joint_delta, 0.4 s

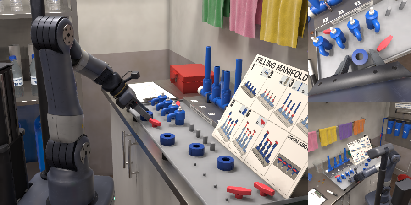R joints -79 -1 117 -52 53 92, 260 289 67, 68 18 -71, 26 -97 0, 62. Torso joints 385. Base. Camera 473 -1126 580, -12 94 -31, 99 13 -1

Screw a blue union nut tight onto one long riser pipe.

R502502499499498499500
